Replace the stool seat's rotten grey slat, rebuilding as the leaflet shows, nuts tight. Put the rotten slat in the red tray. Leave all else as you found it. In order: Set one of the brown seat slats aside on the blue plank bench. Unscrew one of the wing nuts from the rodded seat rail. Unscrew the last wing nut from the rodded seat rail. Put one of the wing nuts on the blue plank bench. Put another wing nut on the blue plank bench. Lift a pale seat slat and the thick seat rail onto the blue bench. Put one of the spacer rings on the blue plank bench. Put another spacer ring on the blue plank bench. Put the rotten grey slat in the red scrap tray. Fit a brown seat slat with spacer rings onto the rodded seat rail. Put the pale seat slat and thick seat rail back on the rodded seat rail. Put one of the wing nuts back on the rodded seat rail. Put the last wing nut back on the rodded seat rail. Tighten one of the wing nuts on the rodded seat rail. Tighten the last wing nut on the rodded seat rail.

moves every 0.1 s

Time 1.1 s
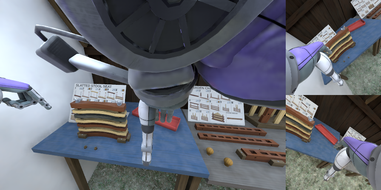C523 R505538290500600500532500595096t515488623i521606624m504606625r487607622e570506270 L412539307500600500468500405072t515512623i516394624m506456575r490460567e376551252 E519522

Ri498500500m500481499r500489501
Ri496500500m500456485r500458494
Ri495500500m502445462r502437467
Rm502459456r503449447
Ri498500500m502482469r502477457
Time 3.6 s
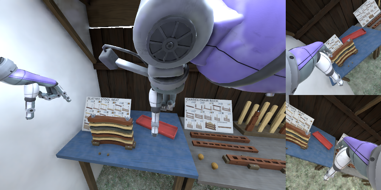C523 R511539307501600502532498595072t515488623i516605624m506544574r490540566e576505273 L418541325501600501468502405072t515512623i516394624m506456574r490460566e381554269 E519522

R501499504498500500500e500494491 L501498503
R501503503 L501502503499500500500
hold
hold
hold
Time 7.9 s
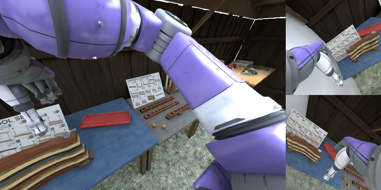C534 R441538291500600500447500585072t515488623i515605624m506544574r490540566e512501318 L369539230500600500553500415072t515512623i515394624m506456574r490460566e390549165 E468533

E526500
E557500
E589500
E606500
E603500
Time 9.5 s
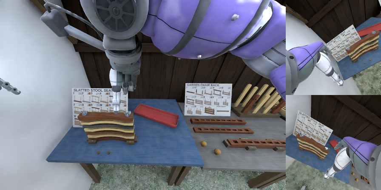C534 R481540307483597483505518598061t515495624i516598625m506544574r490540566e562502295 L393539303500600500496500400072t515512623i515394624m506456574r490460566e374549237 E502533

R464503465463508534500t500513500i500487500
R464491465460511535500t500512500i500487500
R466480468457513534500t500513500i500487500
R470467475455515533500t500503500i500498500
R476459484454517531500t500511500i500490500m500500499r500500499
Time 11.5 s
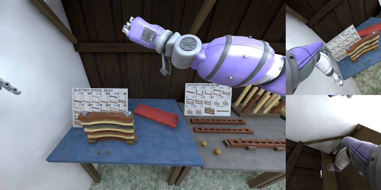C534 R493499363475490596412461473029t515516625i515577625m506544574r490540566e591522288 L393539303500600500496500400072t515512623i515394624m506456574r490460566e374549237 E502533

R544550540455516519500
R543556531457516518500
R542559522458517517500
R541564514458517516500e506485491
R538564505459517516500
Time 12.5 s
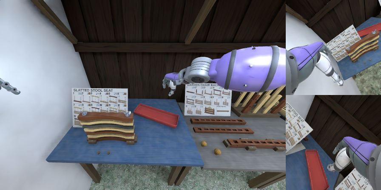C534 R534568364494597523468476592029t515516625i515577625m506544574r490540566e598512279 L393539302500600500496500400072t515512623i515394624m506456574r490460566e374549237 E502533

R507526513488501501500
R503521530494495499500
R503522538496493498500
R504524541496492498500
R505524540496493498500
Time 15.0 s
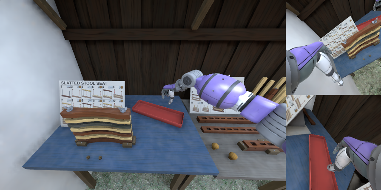C534 R537588373496600506453493588029t515516625i515577625m506544574r490540566e588544285 L392539286500600498496498400072t515512623i515394624m506456574r490460566e374551227 E502533

R500518500e503532503 L500519499500500500500e499521500
R500518500501500500500e502534502 L500520499501500500500e500522500
R500517500e501533502 L500519499e500521500
R500516500e500532502 L500518499e500519500
R500514501e498532503 L500516499500500500500e499517501
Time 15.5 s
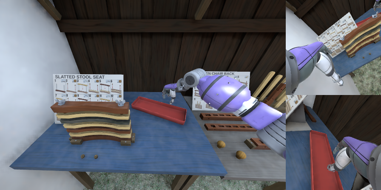C534 R537584369496600507453492588029t515516625i515577625m506544574r490540566e589549282 L392537281500600499496499400072t515512623i515394624m506456574r490460566e374550223 E502533

R499510501501500500500e497530503 L500511499e499514502
R500503500e497519501 L499504499501500500500
R500499500e497509500 L500501500
Re498502500
hold
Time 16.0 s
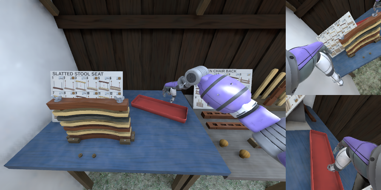C534 R537581368496600508453491588029t515516625i515577625m506544574r490540566e588554282 L392534280500600500496500400072t515512623i515394624m506456574r490460566e374550222 E502533

hold
hold
B506500500
B518500500
B532500501
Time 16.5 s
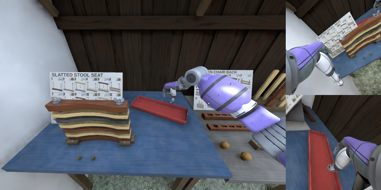C533 R537581368496600508453491588029t515516625i515577625m506544574r490540566e588554281 L392535280500600501496501400072t515512623i515394624m506456574r490460566e374550222 E502533

B545500501
B555500501
B561500501
B564500501
B561500501
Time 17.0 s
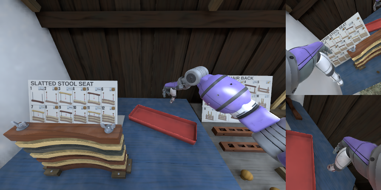C534 R537582368496600507453491588029t515516625i515577625m506544574r490540566e588554278 L392535280500600500496500400072t515512623i515394624m506456574r490460566e374550219 E502533

B556500501
B549500501
R500500499 B538500500
B525500500
B510500500
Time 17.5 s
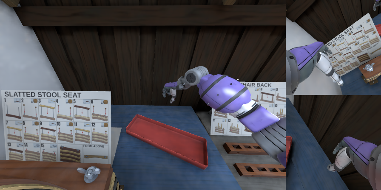C534 R537582368496600507453492588029t515516625i515577625m506544574r490540566e588554280 L392535280500600500496500400072t515512623i515394624m506456574r490460566e374549221 E502533

hold
hold
hold
hold
hold
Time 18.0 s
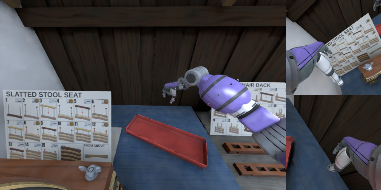C534 R537582368496600507453491588029t515516625i515577625m506544574r490540566e588554281 L392535280500600500496500400072t515512623i515394624m506456574r490460566e374550222 E502533

hold
hold
hold
R486502499497504506500t500498500i500501500
R470505498494508513500t500494500i500505500
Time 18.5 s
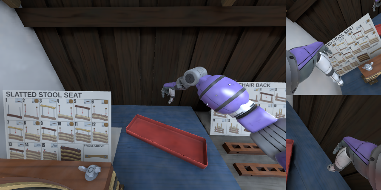C534 R532582367490599505457491590030t515516625i515578625m506544574r490540566e587555282 L392535280500600500496500400072t515512623i515394624m506456574r490460566e374550222 E502533

R457507497492510519500
R452508496491512522500i500504500
R450509496491513522500
R450509495491513522500
R448509495490513523500
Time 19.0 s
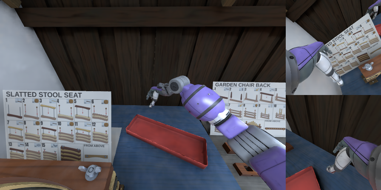C534 R505586365452588496482495598037t515511625i515583625m506544574r490540566e576564284 L392535280500600500496500400072t515512623i515394624m506456574r490460566e374550222 E502533

R448511495490514524500e477522498
R450511495491513523500
R451512493492512521500
R455511494495508513500
R460509495498503505500
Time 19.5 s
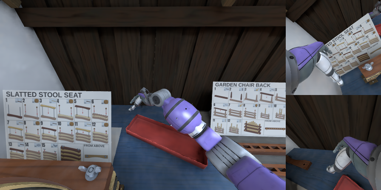C534 R479591362426567496500506600037t515511625i515583625m506544574r490540566e563575282 L392535280500600500496500400072t515512623i515394624m506456574r490460566e374550222 E502533

R462508496500501501500
R463510495
R464510495
R464510495
R462510495
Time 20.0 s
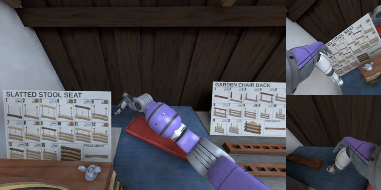C534 R459596360426567496501506600037t515511625i515583625m506544574r490540566e548577283 L392535280500600500496500400072t515512623i515394624m506456574r490460566e374550222 E502533

R464510495e474497502
R465509495e478491504
R470508496e483488506
R482505497e490491504
R495503499e497497501
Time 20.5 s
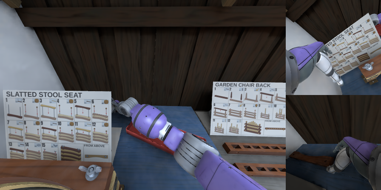C534 R445600358426567497501506600037t515511625i515583625m506544574r490540566e537574285 L392535280500600500496500400072t515512623i515394624m506456574r490460566e374550222 E502533

R500500500
hold
R499501500
R494506499e496498501
R488512499e492495503
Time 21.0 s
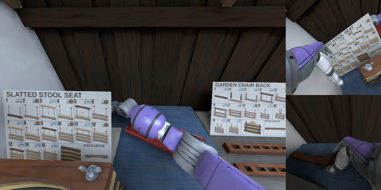C534 R443602357426567497501506600037t515511625i515583625m506544574r490540566e536573285 L392535280500600500496500400072t515512623i515394624m506456574r490460566e374550222 E502533

R486514500e489493503
R487513500e488492502
R493507500e493495501
R498503500
hold
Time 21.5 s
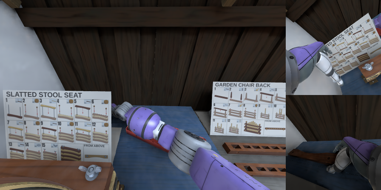C534 R439607357426567497501506600037t515511625i515583625m506544574r490540566e532570286 L392535280500600500496500400072t515512623i515394624m506456574r490460566e374550222 E502533

hold
Rt500503500i500497500
Rt500509500i500492500
Rt500512500i500488500
Rt501504499i501496499
Rt502516497i502485497m500500498r500500498
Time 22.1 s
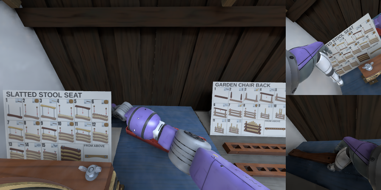C534 R439607357426567497501506600025t515519624i515574625m506544574r490540566e532570286 L392535280500600500496500400072t515512623i515394624m506456574r490460566e374550222 E502533

Rt503528492i504473492m500500497r500500497
Rt503536488i504466488m500500497
Rt503534488m500500497r500500497
Rt503535488i505466488m500500497r500500497
Rt504533489i506468489m500500497
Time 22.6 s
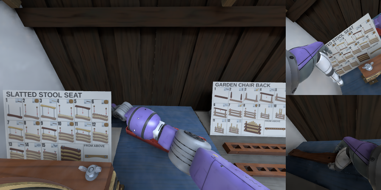C534 R439607357426567497501506600021t515522624i519572625m506544569r490540561e532570286 L392535280500600500496500400072t515512623i515394624m506456574r490460566e374550222 E502533

Rt503530490i504470490m500500497r500500497
R501499500t503527492i498473491m500500497
R507495502t505526492m500500497r500501497e509495505
R515491505t506525493i501475492m500500497e518490509
R524490510500499500500t505523494i501476494r500501498e524487510
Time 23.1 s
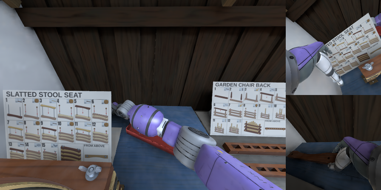C534 R443604359426567497501505600021t515522624i517573625m506544564r490541558e536568287 L392535280500600500496500400072t515512623i515394624m506456574r490460566e374550222 E502533

R531493514500497500500t504522494i501478494m500501498r500501498e524488509
R535495517500497501500t503521495e524490507
R536496517499497500500t502519495i502480495r500501499e522493504
R538496518500497500500t502518496i503481496e520494503
R538497517500496500500i503482496r500501500
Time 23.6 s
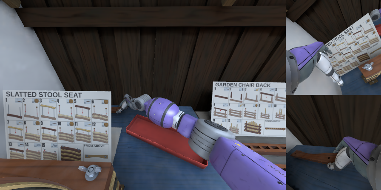C534 R461602367426567493495506600022t516521624i515573625m506545563r490543556e548564290 L392535280500600500496500400072t515512623i515394624m506456574r490460566e374550222 E502533

R540497515500497500500t501518496i503481495
R540497512500498500500t501519496
R541498509t501520495i502480495
R542498506500499500500t502522495i503479495
R541499503
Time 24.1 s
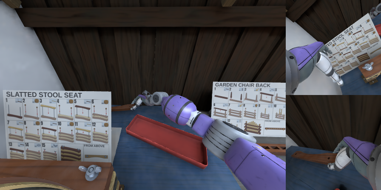C534 R483601372426567491492505600022t515521624i514573625m506545563r490543556e559564289 L392535280500600500496500400072t515512623i515394624m506456574r490460566e374550222 E502533

R541500502
R537501501t502521495e524500494
R535502500t502520495i503480495
R527506499
R522509498t501519496
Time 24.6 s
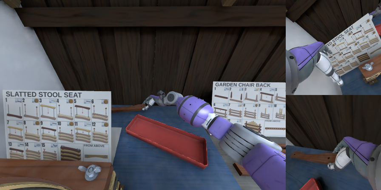C534 R501602372426567490492505600022t515522624i516573625m506545563r490543556e571565286 L392535280500600500496500400072t515512623i515394624m506456574r490460566e374550222 E502533

R518512497
R516511497
R510508498
hold
hold
hold
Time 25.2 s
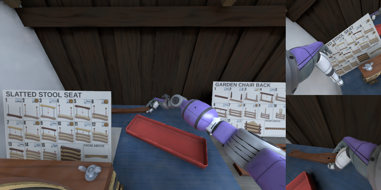C534 R507606371426567490492506600022t515521624i516573625m506545563r490543556e574567283 L392535280500600500496500400072t515512623i515394624m506456574r490460566e374550222 E502533

hold
Rt502515497i501485497
Rt500505499i500495499
Rt500499500i500501500
Rt500499500
Rt500498500i500502500
Rt500498500i500502500
Rt501494500i501505500m500500502r500499502
Rt501492500i500507500m500499506r500499505
Ri500505500r500497506
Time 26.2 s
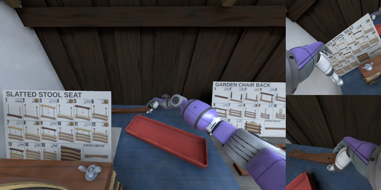C534 R506606371426567490492506600033t515514625i516580626m506544565r490542558e574567283 L392535280500600500496500400072t515512623i515394624m506456574r490460566e374550222 E502533

Rt500497500m500500506r500498506
Rm500500506r500499505
hold
R500498500r500500502
R498486500m500500501
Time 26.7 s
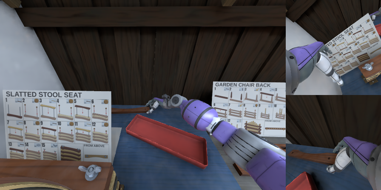C534 R506606371426567490492506600037t515511625i516582626m506544573r490540565e574567283 L392535280500600500496500400072t515512623i515394624m506456574r490460566e374550222 E502533

R494474499500500498500
R482474498501500488500
R469481497502500477500
R458487497504501471500e471463523
R454493498505501468500
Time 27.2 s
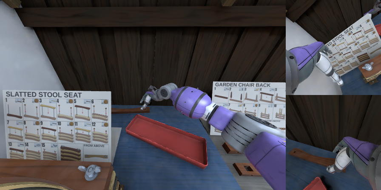C534 R495596370448585493494505600037t515511625i515582626m506544574r490540566e569554290 L392535280500600500496500400072t515512623i515394624m506456574r490460566e374550222 E502533

R454496498505501468500
R454498497504501470500
R459502495503501478500
R465506494502500488500
R481506496501500495500
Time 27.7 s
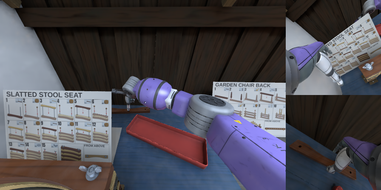C534 R475597369488599499496500600037t515511625i515582626m506544574r490540566e540545296 L392535280500600500496500400072t515512623i515394624m506456574r490460566e374550222 E502533

hold
hold
R500500500
R499502500t500502500i499497500
R500509500t500505500i499495500
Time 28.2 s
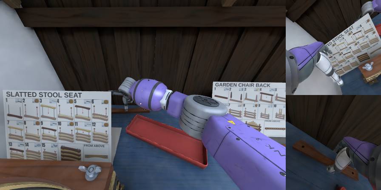C534 R473597369490599500496500600036t515511625i515581626m506544574r490540566e537545295 L392535280500600500496500400072t515512623i515394624m506456574r490460566e374550222 E502533

R500517500i500495500
R500520500t500504500i500496500
R500518500t500501500e498506499
R501511500t501507499i501492499m500500499r500500499
R500503500t500501500i500499500m500500501r500500501
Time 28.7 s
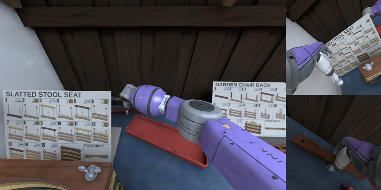C534 R473605369490599500496500600027t515517624i515574625m506544574r490540565e536548295 L392535280500600500496500400072t515512623i515394624m506456574r490460566e374550222 E502533

Rt500501500i500501500m500500501
Rr500500501
Rt500502500i500497500
Rt500508500i500490500
Rt500512500i500488500
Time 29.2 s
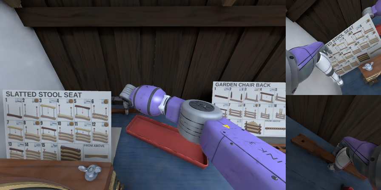C534 R473606369490599500496500600022t515521624i515571626m506544575r490540566e536548295 L392535280500600500496500400072t515512623i515394624m506456574r490460566e374549222 E502533

Rt500504499i500497499
Rt501514496i502487496m500500498r500500498
Rt502526491i504475490m500500497r500500497
Rt504534486i506467485r500500497
Rm500500497r500500497
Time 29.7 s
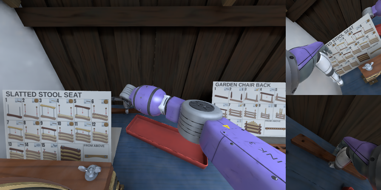C534 R473606368490599500496500600011t515528624i515564624m507544572r490540563e536548295 L392535280500600500496500400072t515512623i515394624m506456574r490460566e374550222 E502533

Rt503534486m500500497r500500497
Ri506468485m500500497r500500497
Rm500500497r500500497
R500498500t504531488i506470487m500500497r500501497
R502488500
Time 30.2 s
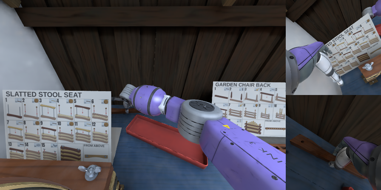C534 R473605368490599500496500600011t515528624i515565625m507544567r490541559e536548295 L392535280500600500496500400072t515512623i515394624m506456574r490460566e374550222 E502533

R504476500t504530489i505471488m500500497r500501498
R507469499t503529489i505472489m500500497r500501498
R511468499t503528490i505473489m500500497
R521473498500499500500t502527490m500501498r500501499
R532478496500498500500t503526490r500501499e538488501
